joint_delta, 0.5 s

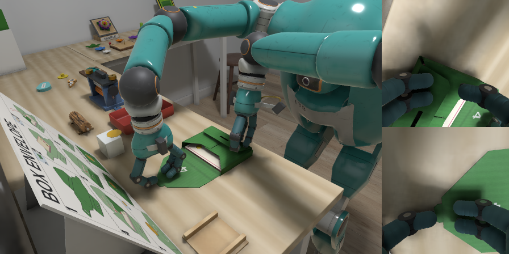R joints 122 43 -91 66 105 -83 -131, 616 -96 8, -6 -1 -100, -100 2 6, 18, tips 0 -18 129, 12 17 130, -12 17 130. L joints 126 35 -84 115 -100 90 132, 431 -30 32, 31 7 -95, 86 40 32, 27, tips 0 23 130, 12 -21 130, -12 -21 130. Torso joints 349. Base. Camera 844 329 436, -52 -68 -53, -77 64 -7

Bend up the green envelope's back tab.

R500499500498500500499500t500500500i500500500m500500500 L493497494497490496500501t500500500i500499501m500500501
